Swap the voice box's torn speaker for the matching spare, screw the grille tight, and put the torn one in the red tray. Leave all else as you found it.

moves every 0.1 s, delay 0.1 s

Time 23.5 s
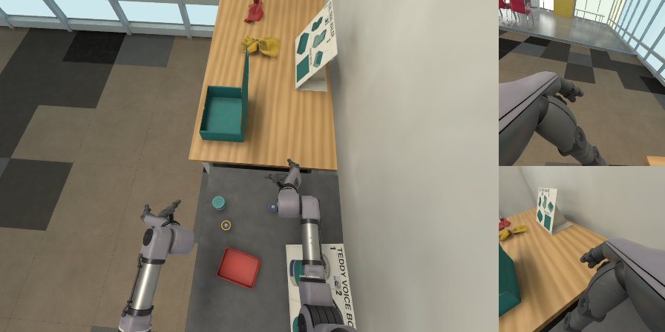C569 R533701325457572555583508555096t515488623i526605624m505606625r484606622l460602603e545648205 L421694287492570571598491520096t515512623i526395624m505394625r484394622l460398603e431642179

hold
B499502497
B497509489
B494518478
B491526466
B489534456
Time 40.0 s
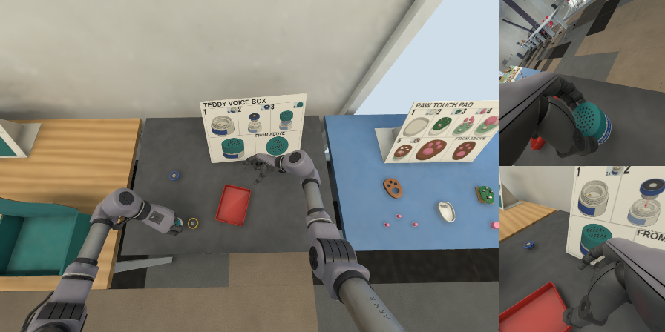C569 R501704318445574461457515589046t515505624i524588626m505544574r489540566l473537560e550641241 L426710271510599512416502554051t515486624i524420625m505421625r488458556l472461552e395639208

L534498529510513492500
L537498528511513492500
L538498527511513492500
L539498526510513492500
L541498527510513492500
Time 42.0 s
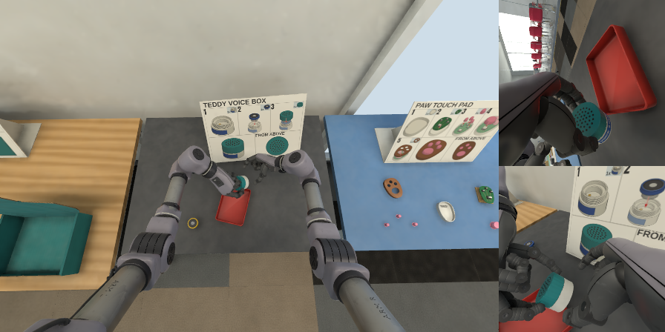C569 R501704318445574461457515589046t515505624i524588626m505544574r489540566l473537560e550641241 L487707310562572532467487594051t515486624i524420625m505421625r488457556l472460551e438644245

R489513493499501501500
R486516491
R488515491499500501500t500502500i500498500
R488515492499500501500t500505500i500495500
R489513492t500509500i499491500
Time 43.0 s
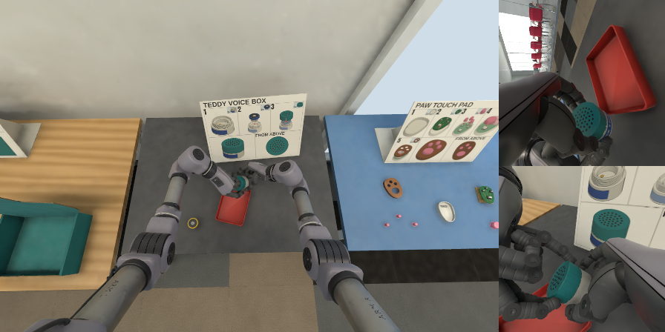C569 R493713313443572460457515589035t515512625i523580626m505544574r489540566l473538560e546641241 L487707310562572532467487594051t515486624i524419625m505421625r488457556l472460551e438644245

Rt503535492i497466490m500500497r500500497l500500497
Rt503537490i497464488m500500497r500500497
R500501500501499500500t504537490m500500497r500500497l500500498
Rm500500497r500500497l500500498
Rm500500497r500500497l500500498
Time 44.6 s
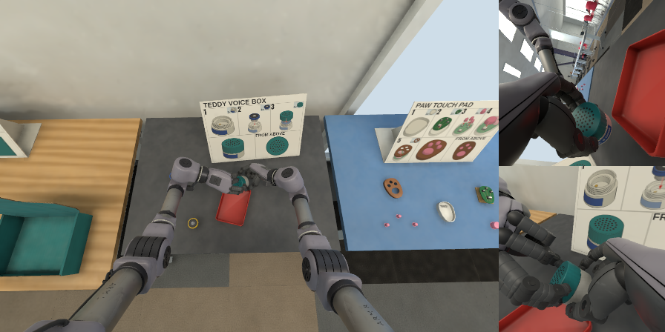C569 R493713313437572471464506593034t515513624i523579626m505545563r488542556l472539551e545645234 L487707310561572532427536558051t515486624i524420625m505421625r488457556l472460551e435645242

R500500498506506503500 L501499499467461481500t501477496
R500500498506507504500 L501498499467461482500t501476496
R500501498506507504500 L501498499468461482500t501477496
R500501499506506503500 L500499499468461482500
R500501499506506503500 L500499500467460482500
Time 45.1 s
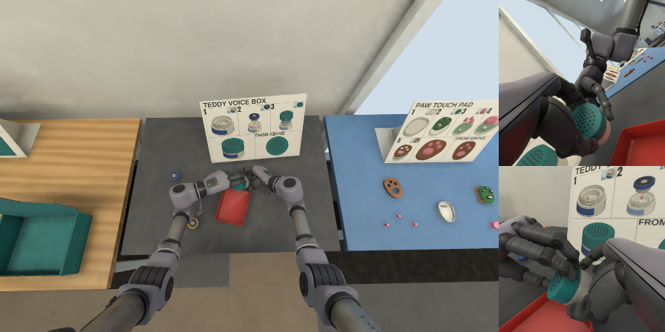C569 R494713313431571486475494597033t513514624i523579626m505545563r488543556l472540551e543648226 L487707310561573531434569470051t514487624i523421626m505422625r488457556l472460551e438651222

R500500499506507503500t507536490 L501498500468461482500t503478497i499510499m500509498
R500500499506507503500 L500499499469462483500t502484498i500508499m500507498
R500500499505506502500 L500499499473467486500t501495500i500503500m500502500
R499500501504504502500 L500499500479474489500t500501500i500499500m500500501
L500499500488485494500m500499501
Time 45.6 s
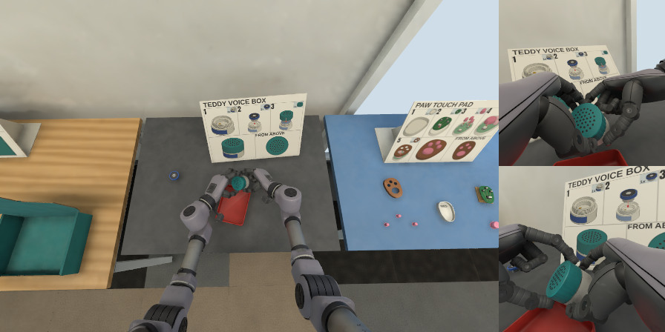C569 R494713313427568501487484598034t515513624i523578626m505545563r488543556l472540551e540649219 L487707309562572531496543410052t514487624i523420626m505421625r488457556l472460551e449652202

L500499500496495498500i500499500
Lt501500500i500499500m500500499
L500500500503503501500t501502500i500497500m500498499
R500499500498499499500 L501500500511513506500t501506500i501494500m500493500r500501503l500501502
R500499500496497497500 L500500500520524511500t501506500m500492500r500501505l500501504
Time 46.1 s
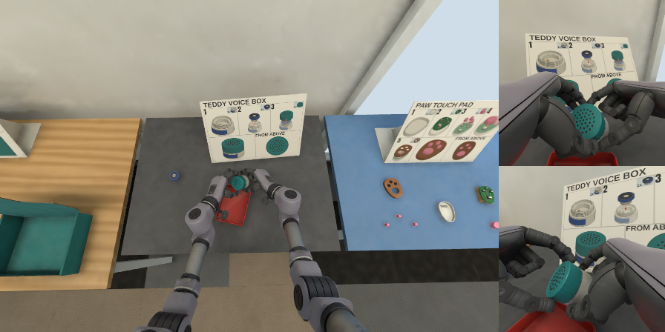C569 R494713313426567504488482598033t514513624i523578626m505545563r488543556l472540551e540649219 L487707309562572532509534406056t514490624i524418626m505419625r488457556l472460551e451651199

R500499502495495496500 L499500501528533515500t501504500m500495500r500501506l500501504
R499499502495494496500 L499499501533539517500t501501500m500499500r500501506l500501505
R500499502494494496500 L499499501535541518500r500501505l500501504
R501499501494493496500 L499500501535541518500t500499500r500501504l500501504
R501499502494493496500 L499500500534541518500
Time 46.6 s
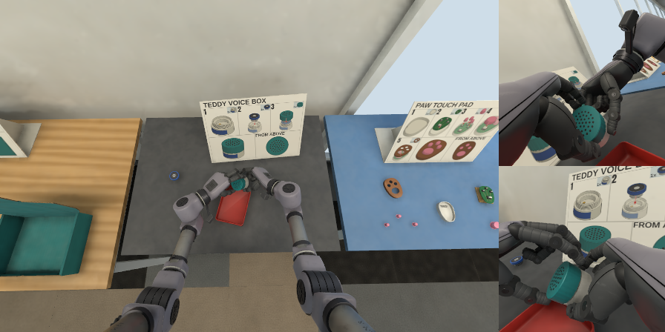C569 R493713313431572492479492597033t514513624i523578626m505545563r488543556l472540551e542648223 L487707310561572532448568448067t515495624i524413626m505412625r489459564l473462557e441652215

R500499502494494495500 L500500500534542518500
R499498502494494495500 L499500500534542518500
R500499501494494496500 L499500500534542519500
R500499502494493496500 L500500500534542519500
R500499502494493496500 L500500501534542519500
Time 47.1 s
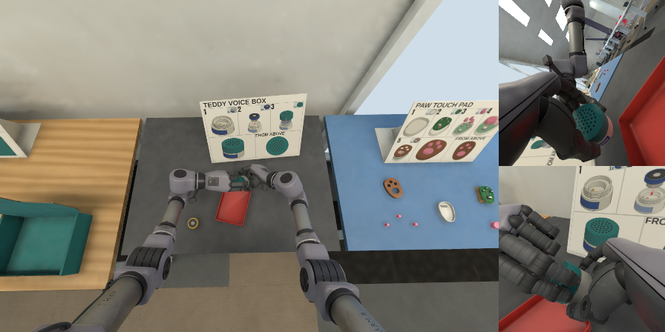C569 R494713313439575476468504595033t514514624i523578626m505545563r488543556l472540551e544646230 L487707309562571533423547542067t515494624i524413626m505412625r489460566l473462559e435647238

R500499502495494496500t508537490i497464488 L500500500534541519500
R499499501495494495500 L500501500534541519500
R499499501494493495500 L500501500535542520500
R499499502495493496500 L500500501534541519500t500498500m500502500
R500499502496494496500 L500500501530536517500t500495500i500504500m500505500
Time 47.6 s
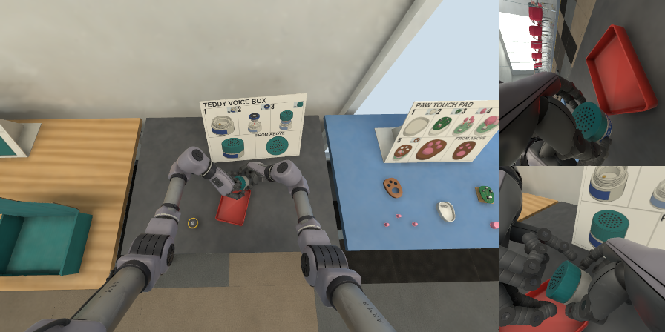C569 R494713313449577461458517589034t515513624i523578626m505545563r488543556l472540551e545642239 L487707309562571533475479594067t515494624i524413626m505412625r489460566l473462559e438644244

R499500500496495497500 L500501500525530515500t500491500i499507500m500508500
R499499500497497498500 L500500500516518510500t500495500i499510500m500505500
R500499501 L500500500506507504500t500496500i500504500m500505500
Lt500499500i500499500m500501500
L500500501t501488499i500504499m500505499r500500499l500500499
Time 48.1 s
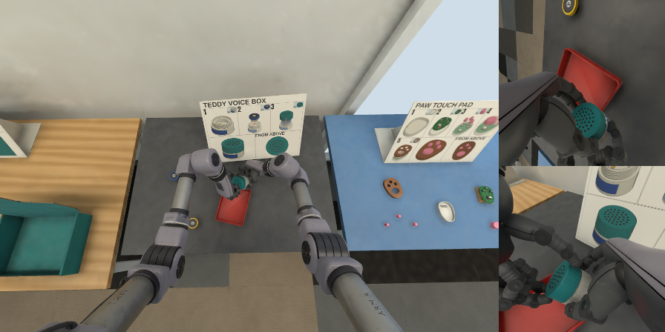C569 R490711318456577453452524585034t516513624i523579626m505545563r488543556l472540551e541638250 L483706314562572532522445581054t515488624i524418626m505419625r489460566l473462559e440646243

Lt501478497i499510499m500509498r500500497l500500497
Lt502471494i499515498m500514497
Rt504537490 L499500500499498499500t502473494r500500497
R500500500502502501500 L499500500490487495500t503471493i499517497m500516496r500500497l500500498
R500500499504504502500 L500500500479475490500t503472494i499516498l500500498
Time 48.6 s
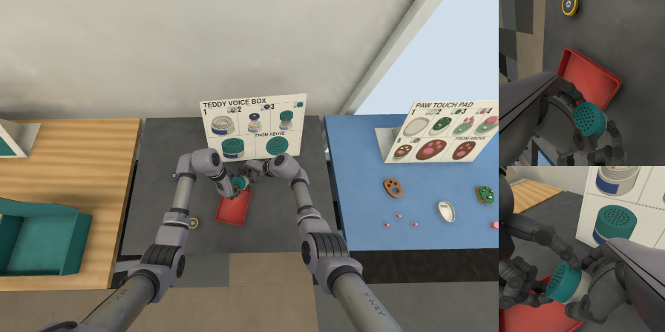C569 R494712313456577454453524585034t516513624i523578626m505545563r488543556l472540551e545639245 L487707309562572532521446581051t514485624i524418625m505420625r489460563l473462557e444647238

R501500498505506503500 L499499500471466485500t503474494m500515496r500500497l500500498
R502500498505506503500 L499499500467462482500t503475495i499514499m500513497r500499497l500500498
R501500497506507503500 L499500500465459481500t503478496i499512499m500512498l500499498
R501500498506507503500 L499499500465459482500t503479497i499511499m500511498r500499498l500499498
R501500497506507503500 L499500500465458481500t503481497r500499498l500499498
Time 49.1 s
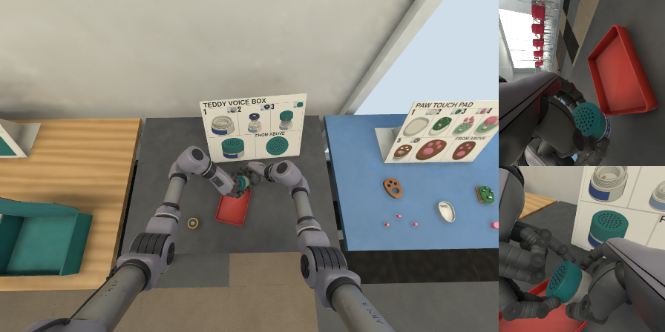C569 R494712313448578465461514591034t515513624i523578626m505545563r488543556l472540551e544644235 L487707310561572532458496591051t514485624i524419626m505420625r488459558l473462554e437644245

R501501497506506503500 L500500500466459481500t502482497i499510499m500510498
R501501497506507504500 L500500500465458481500r500499499l500499499
R501500497506507504500 L500500499465459481500t501481497r500499499
R501500498506507503500 L500500499465458481500t501480497i499511499l500499499
R501500498506506503500 L500500500466458482500t501479496m500511497
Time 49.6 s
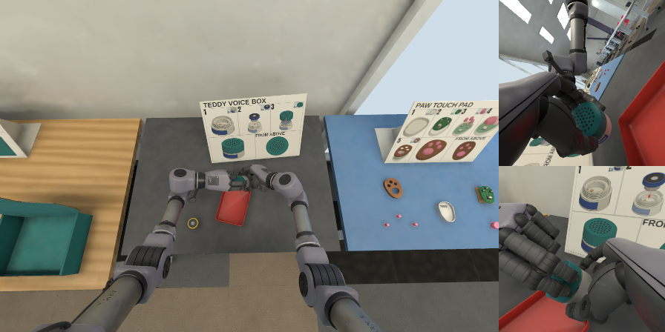C569 R494712312440578481472502596033t515513624i523579626m505545563r488543556l472540551e543648225 L487707309562572531421558521051t516486624i524419626m505420626r488457556l472461551e435648235

R501500498506506503500 L501500500466459482500
R501500498506507503500 L501499500466459482500
R500500498506507503500 L500499500466457482500t501478496i499511499
R500500498505507503500 L500500499467459483500t501483497i499508499m500508498
R500500499505506503500 L501500500470463484500t500494500i500503500m500503500
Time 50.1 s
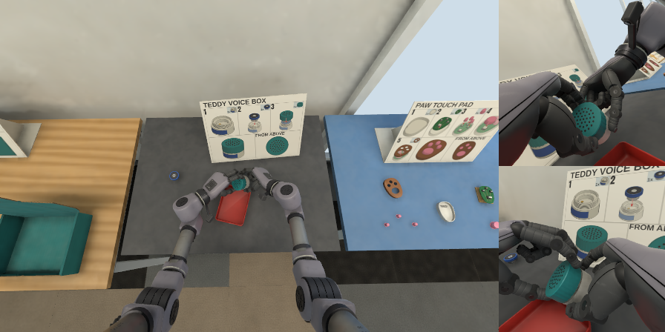C569 R494712312434575497484490598033t515514624i523579626m505545563r488543556l472540551e541650218 L487707309562572531463561430051t515486624i524419626m505421625r488457556l472460551e443652210

R500500500505505502500 L500499501475468486500t501500500i500499500m500499500
R500500500503503501500 L500499501485481492500
Lt501500500i500498500m500499500
Lm500499500
L500499500503503502500t500502500i500496500m500497500
